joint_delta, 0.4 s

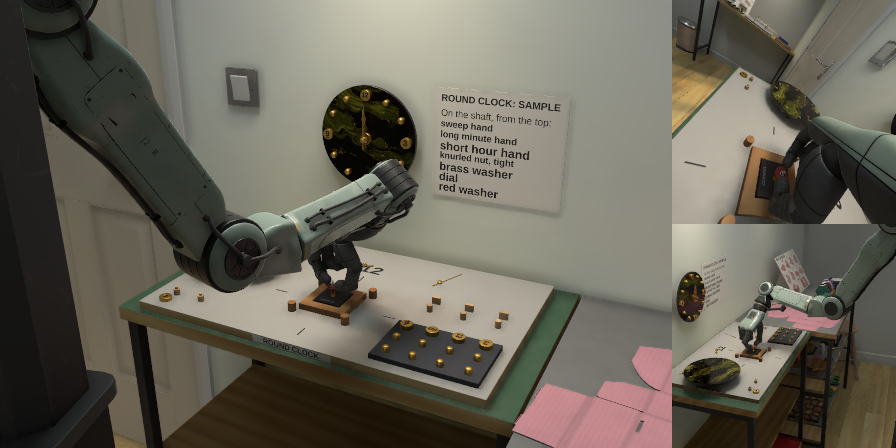R joints 32 24 73 39 -93 -83, 597 -175 901, 2 2 -100, 59 81 3, 8, tips 23 36 129, 24 72 131, 8 54 80, -13 50 71. Torso joints 768. Base. Camera -572 -467 1517, 90 22 -38, 23 -97 -2

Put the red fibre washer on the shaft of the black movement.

R499498493499508495492t500503498i501495498m500500500r500500500 B500500500
